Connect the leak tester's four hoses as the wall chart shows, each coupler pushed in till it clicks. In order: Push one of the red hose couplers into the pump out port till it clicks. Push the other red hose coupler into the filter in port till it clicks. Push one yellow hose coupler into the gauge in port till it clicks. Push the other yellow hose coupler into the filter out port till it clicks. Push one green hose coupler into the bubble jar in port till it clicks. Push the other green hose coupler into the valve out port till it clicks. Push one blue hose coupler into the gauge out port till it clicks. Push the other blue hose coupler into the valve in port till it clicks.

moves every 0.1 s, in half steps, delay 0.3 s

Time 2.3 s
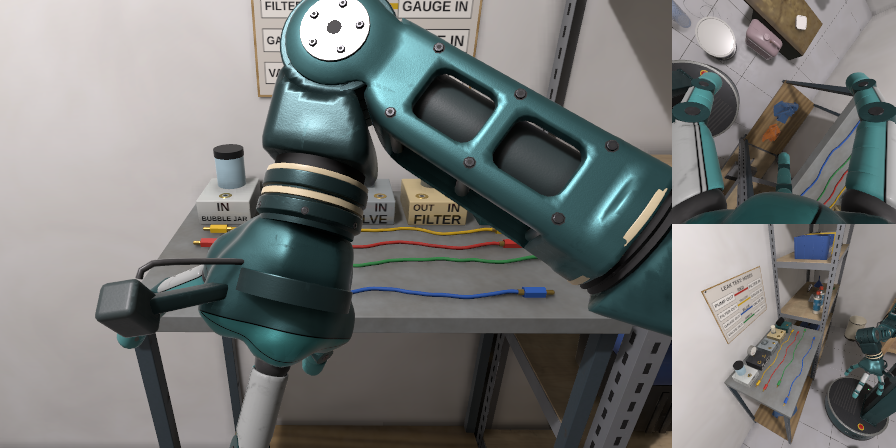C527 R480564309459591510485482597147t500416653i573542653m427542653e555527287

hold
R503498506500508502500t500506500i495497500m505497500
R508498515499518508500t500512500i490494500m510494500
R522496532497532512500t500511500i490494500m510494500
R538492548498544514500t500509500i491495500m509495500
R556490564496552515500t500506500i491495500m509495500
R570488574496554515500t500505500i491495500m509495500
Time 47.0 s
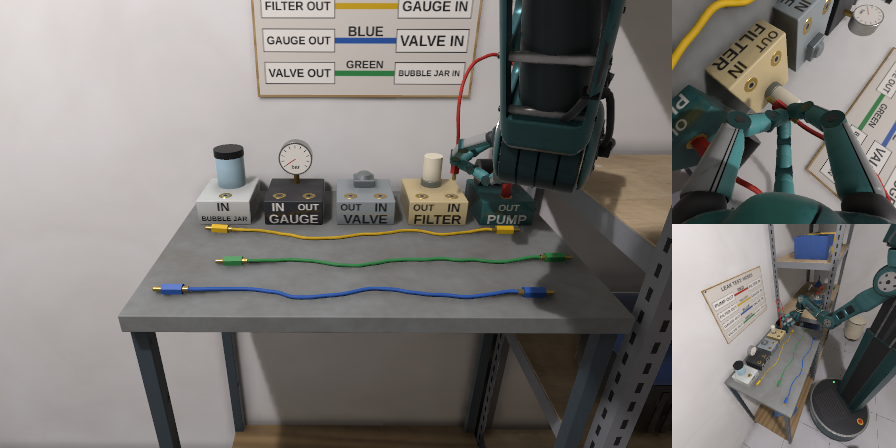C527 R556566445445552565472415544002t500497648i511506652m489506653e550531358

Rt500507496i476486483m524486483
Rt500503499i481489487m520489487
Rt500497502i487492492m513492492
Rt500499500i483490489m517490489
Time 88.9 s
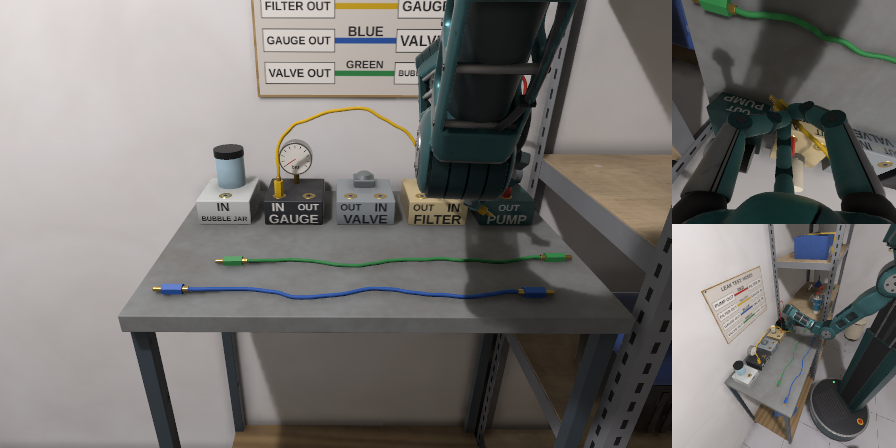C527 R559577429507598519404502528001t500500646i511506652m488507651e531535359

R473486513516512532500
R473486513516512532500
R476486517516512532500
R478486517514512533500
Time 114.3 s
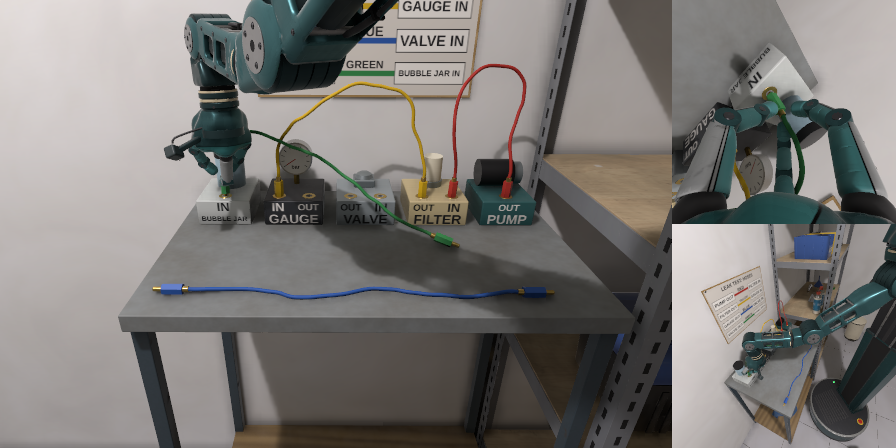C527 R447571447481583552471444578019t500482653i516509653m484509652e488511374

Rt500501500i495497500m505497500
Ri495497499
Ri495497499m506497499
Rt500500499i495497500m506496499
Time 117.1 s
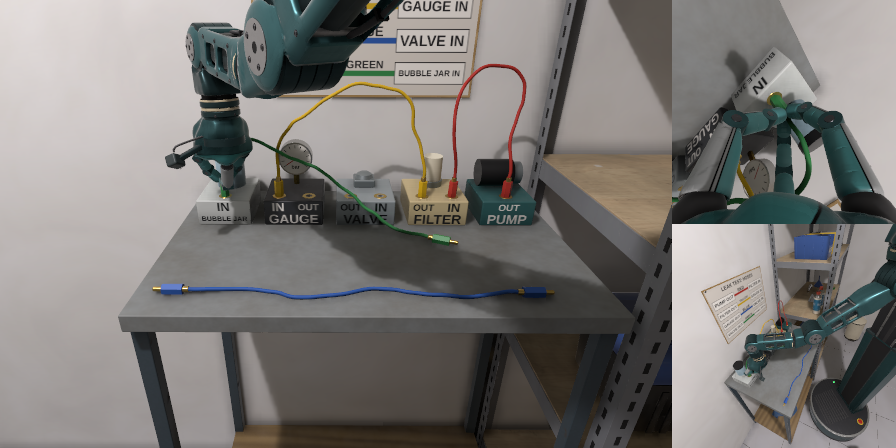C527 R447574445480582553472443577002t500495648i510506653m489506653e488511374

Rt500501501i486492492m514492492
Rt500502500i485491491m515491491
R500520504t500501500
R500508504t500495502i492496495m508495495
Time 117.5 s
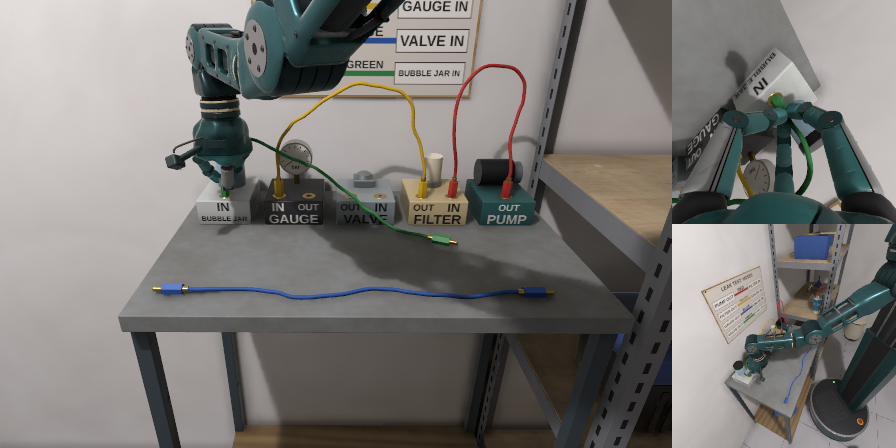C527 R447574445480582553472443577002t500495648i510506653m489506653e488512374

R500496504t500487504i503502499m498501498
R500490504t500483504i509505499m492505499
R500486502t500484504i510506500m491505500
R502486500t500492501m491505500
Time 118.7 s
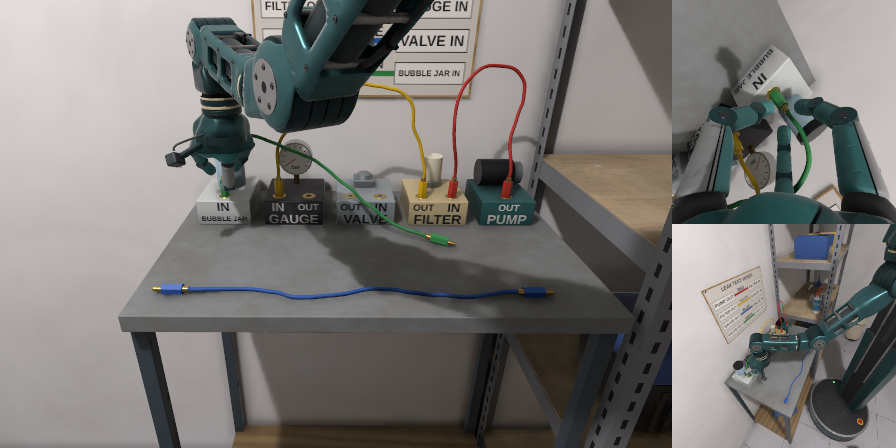C527 R448571443478577559473437573030t500478653i520511653m478513652e492522366

R592534475504460467500
R602534477502458464500
R604530481499460462500
R605526485495462458500
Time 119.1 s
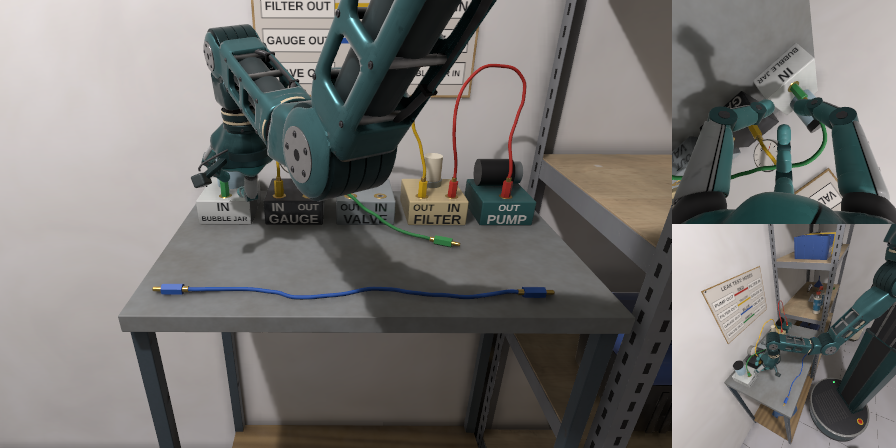C527 R459571434473573563458432561028t500478653i519511653m480512652e501533355

R603520487491464457500
R601514490486468455500
R600510492484472454500
R598502496480476452500
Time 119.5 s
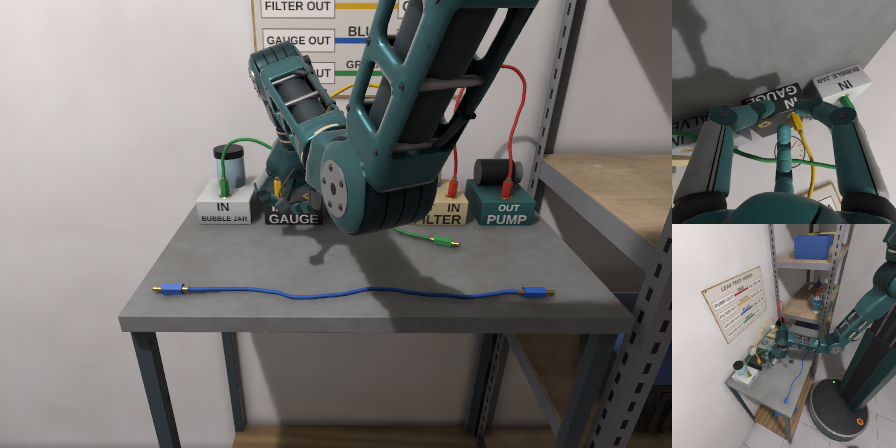C527 R481578430477581554425449543028t500478653i519511652m481511652e509539349

R594496496478480452500
R590492497474484453500
R586490497470488453500
R581488500466492456500
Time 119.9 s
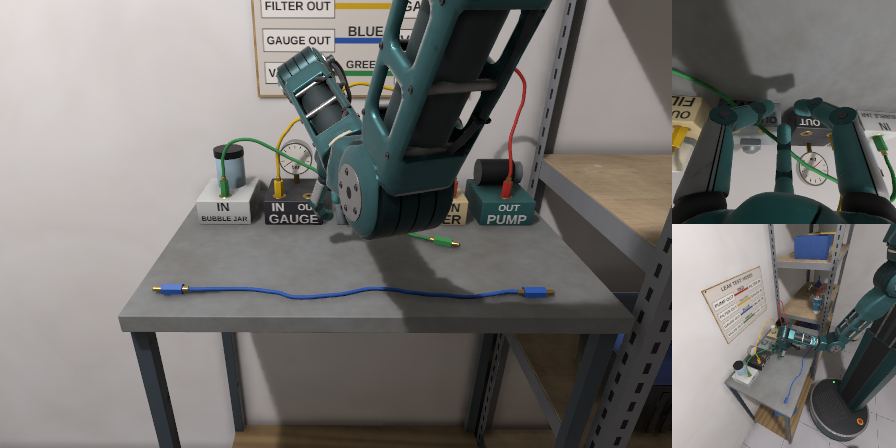C527 R503580427494591541406481529028t500478653i519511652m481511652e513539349

R575490503464496456500
R567494504463500458500
R557500501465504462500
R540512499472504471500
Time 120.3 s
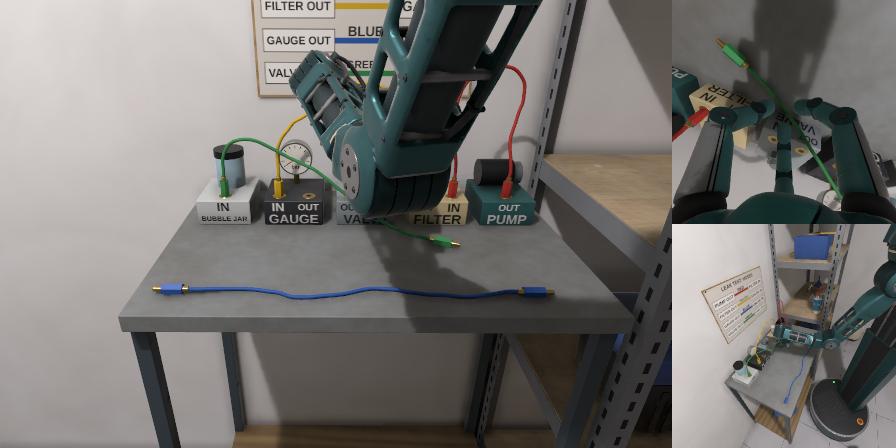C527 R522579426522595521404518519027t500478653i519511652m481511652e513536355

R524518499484504482500
R512512499493502493500
R504504500
hold
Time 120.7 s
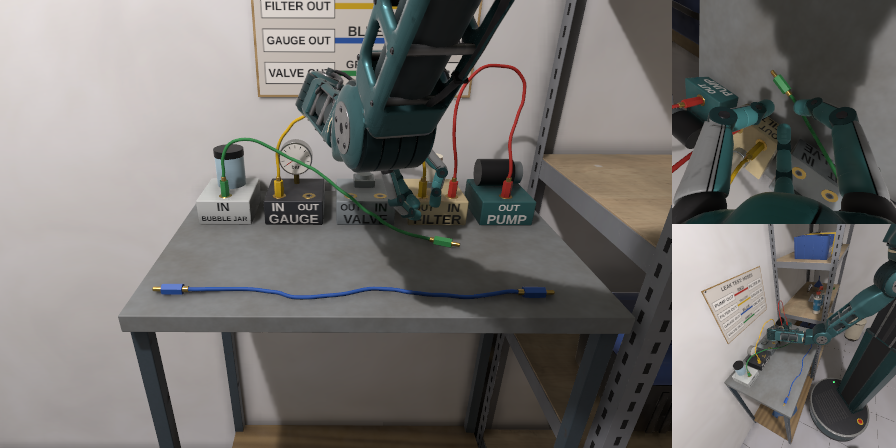C527 R535579426547588497412547512027t500478653i519511652m481511652e511529367

hold
R513518494500502500500
R527536489500506500500
R531542488500508500500
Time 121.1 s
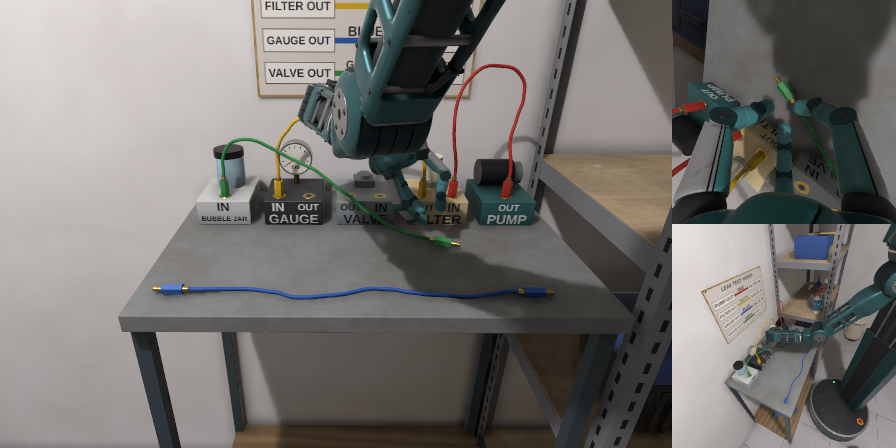C527 R537580425550587494414550511027t500478653i519511652m481511652e511527369

R523534493500508500500
R514526496
R508520497t500504499i498499500m502499500
R504514498t500506499i496497500m504498500
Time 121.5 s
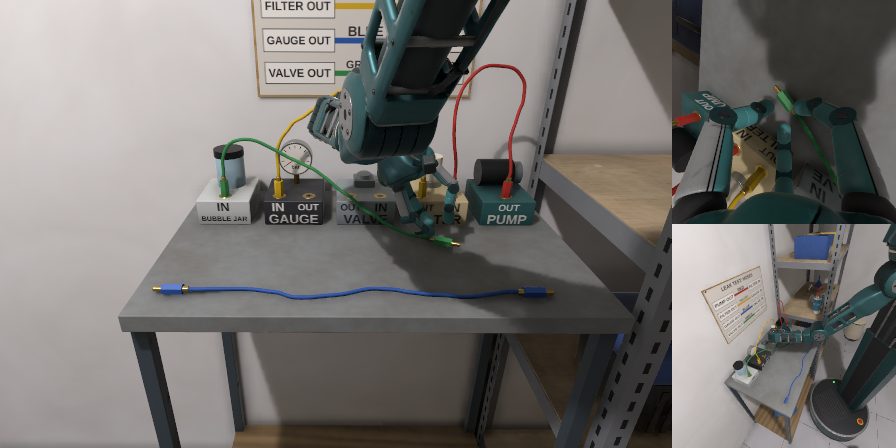C527 R541586424549587492415550514027t500478653i519511652m481511652e513527369

R502506500t500506500
R500502502t500505500i495497500m504498500
R500502500t500504500i495497500m504498500
R500502500t500505500i495497500m504498500
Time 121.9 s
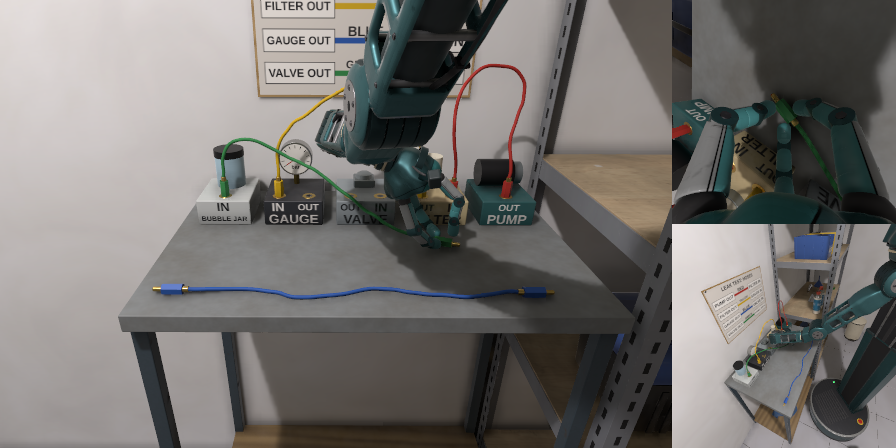C527 R544591423549586491415550516023t500481652i518510653m482510652e513525371

R500504500t500505500i500500499m499500500
R500504500t500505500m499500500
R500506500t500504498i492496496m506496497
R500504500t500505497i490494496m509495496
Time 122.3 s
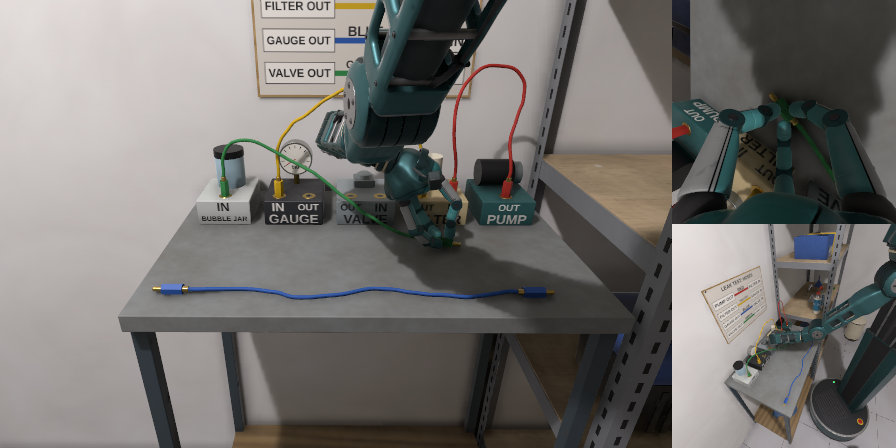C527 R544591423549586491415550516014t500487652i514508653m485508653e513525372

R500502500
R500498500
R500496500
R500494500
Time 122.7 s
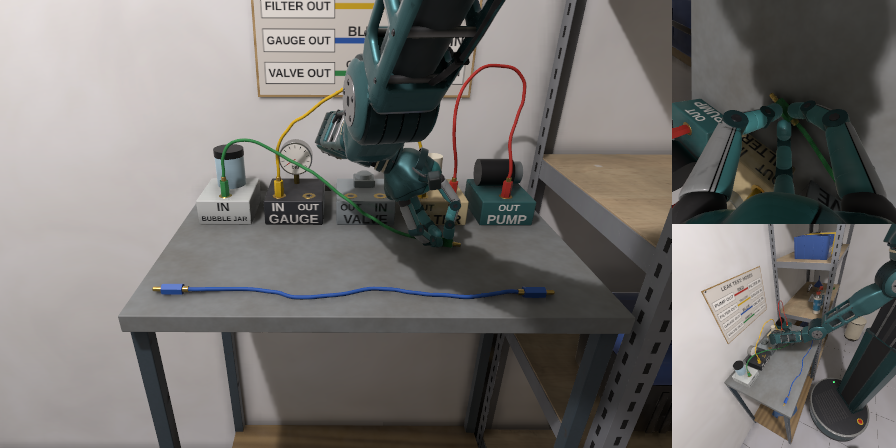C527 R544591423550586491415550516010t500489652i512507652m487508652e513524372

R500492500t500501499i492496496m507496497
R500492500t500502499i491495495m508495496
R500494498i490494494m509495495
Rt500503499i489494494m510494495
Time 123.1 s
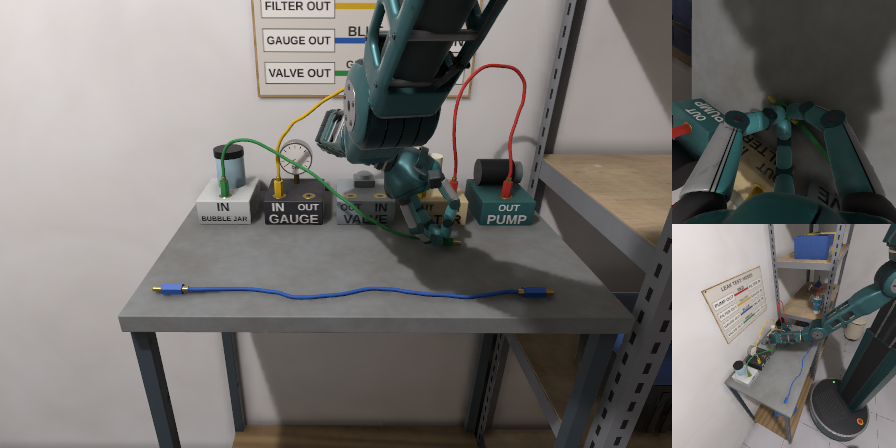C527 R544590423549586491415550516005t500493650i511506652m488507652e513525371

Rt500503498i488493493m511493493
Rt500503498i487492492m512493493
Rt500503498i486492492m513492492
R500490500502500504500t500503498i485491491m514492492
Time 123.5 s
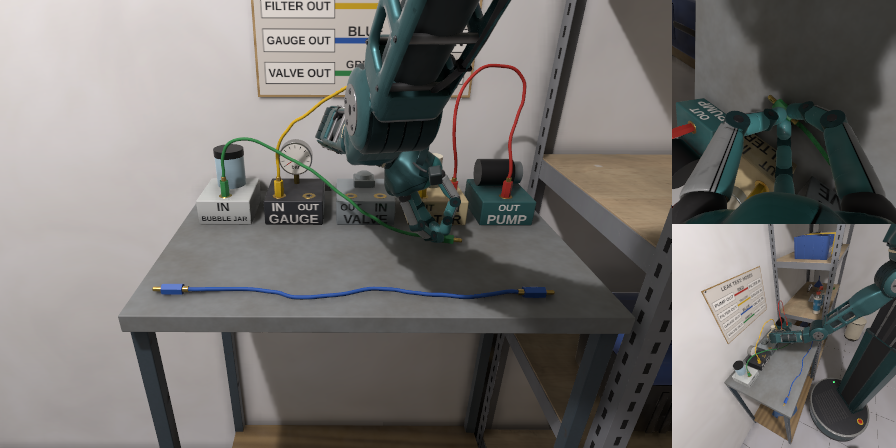C527 R544589423549587491415550516004t500495649i511506652m488507652e514526370

R500478502505500511500t500504498i484491490m515491491
R500470502510502519500i483490489m516491490
R498470502513504527500t500505497i482490488m517490489
R497472504514502533500i481489487m518489488
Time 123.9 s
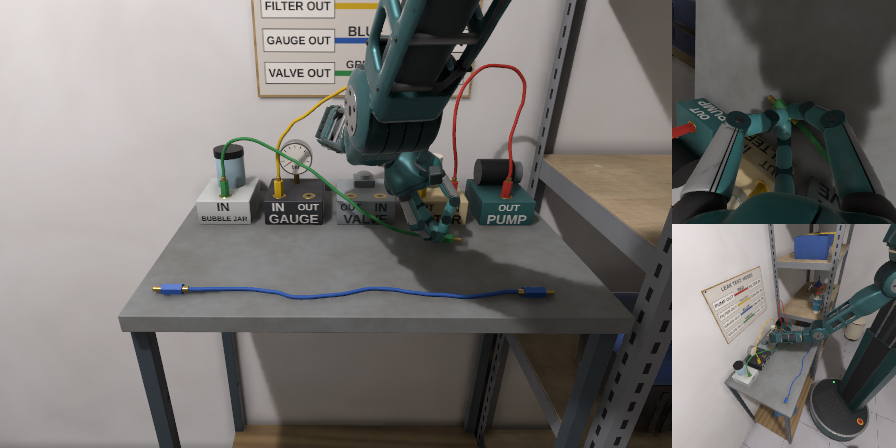C527 R543588423549587491414549516003t500497648i511506652m488507652e514527369

R495476507514502533500t500506496i480488486m519489487
R493478511516502532500i479488485m520488486
R491480511516502532500t500506496i478487485m521488486
R489482511514502533500t500507496i477487484m522487485
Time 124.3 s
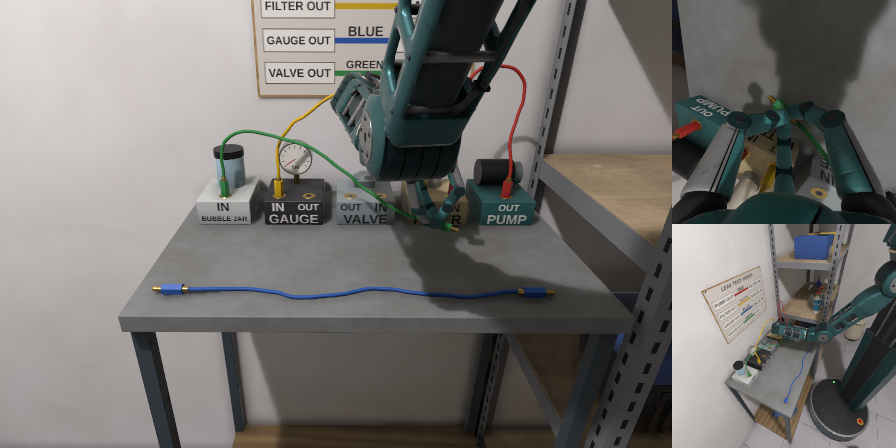C527 R542582424532595499407531521002t500498647i511506652m488507652e518532363

R487484512514502533500
R486484514514502535500
R484484516514502535500
R482486516512502535500
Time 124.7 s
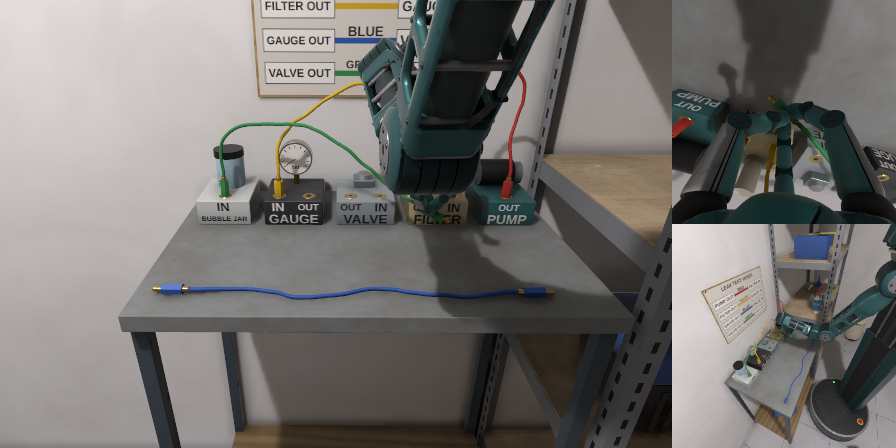C527 R540578427508599510403506524001t500499646i511506652m488507652e523534361

R480486517512504535500
R476486519512504535500
R474486519512502533500
R472486520512502533500
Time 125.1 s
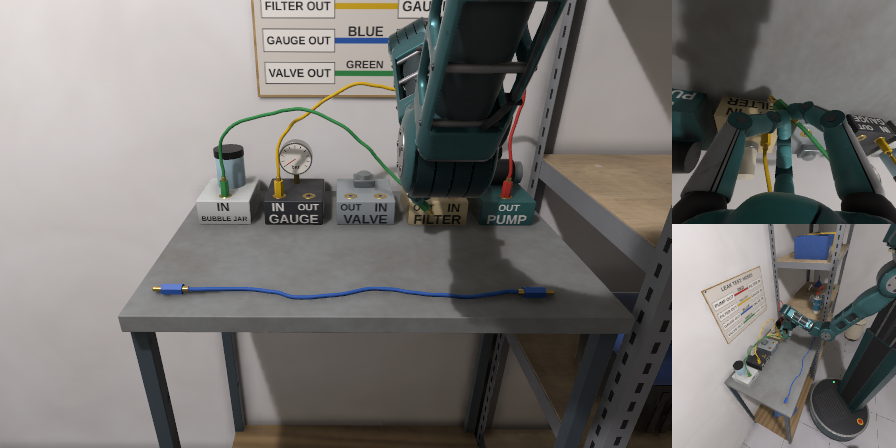C527 R536575430484597520405479525001t500500647i511506652m488507652e527535360

R470486520512502535500
R466486522511502537500
R463486525510504535500
R459488525508504535500
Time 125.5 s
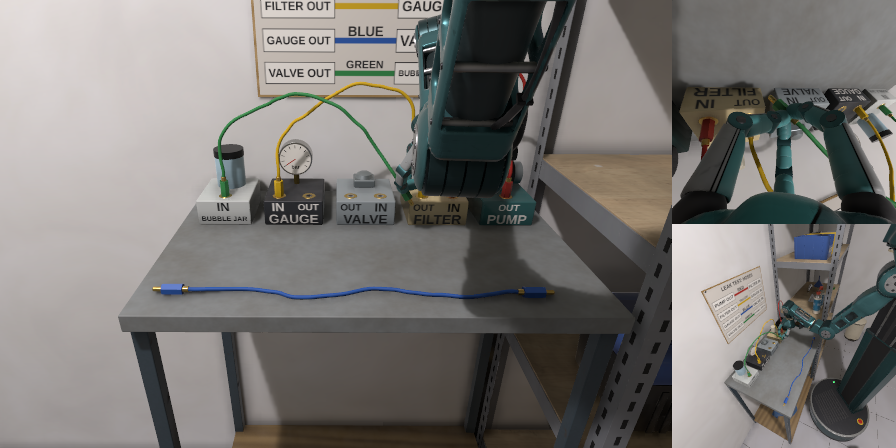C527 R530572434462588528414455524001t500500647i511506652m488507652e530534360

R455490526508504535500
R453492526506506535500
R449498524506508535500
R458508519506506530500
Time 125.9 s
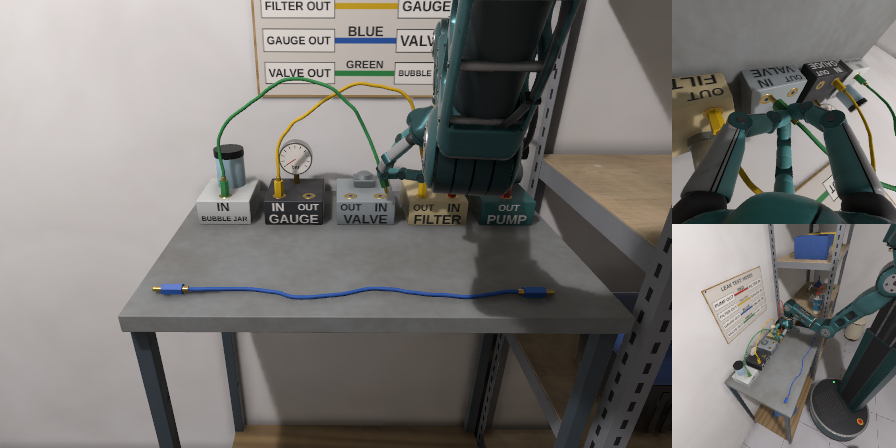C527 R521569440441573536430432522001t500500647i511506652m488507652e533534361

R471520512502504520500
R487518506501502510500
hold
R500502498
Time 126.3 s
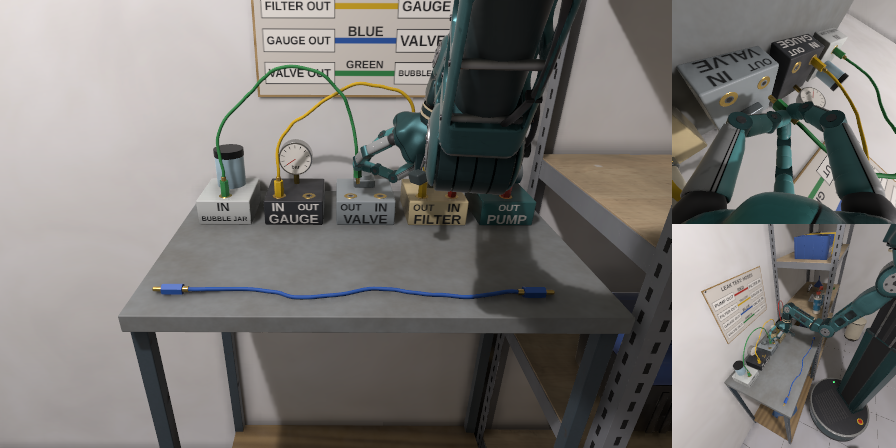C527 R511568445427555542449417521001t500500647i511506652m488507652e533534361

R500500498500500500500
hold
R504506498500500502500
R507514493
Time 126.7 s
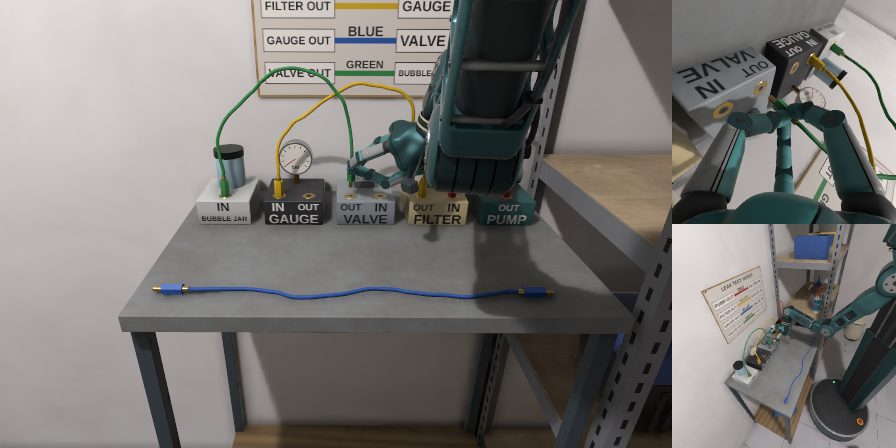C527 R509570446425551543453414521001t500500647i511506652m488507652e533534360

R505518493
R502514498
R498512500
R496508502
